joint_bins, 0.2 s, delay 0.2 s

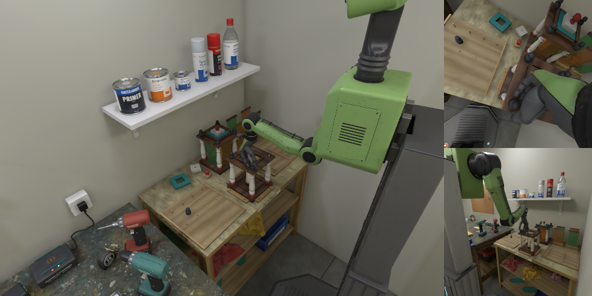R joints 16 3 91 -104 23, 458 -175 236, -51 20 -84, 76 -35 -54, 37, tips 15 21 125, 24 72 125, 6 73 126, -10 40 66. Torso joints 936. Base. Camera -13 730 1067, 47 -66 -58, -84 -55 -5

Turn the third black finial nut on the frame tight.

130 122 125 128 43 99 128 128 128 128 128 128 128 128 128 128 128 128 128 128 128 128
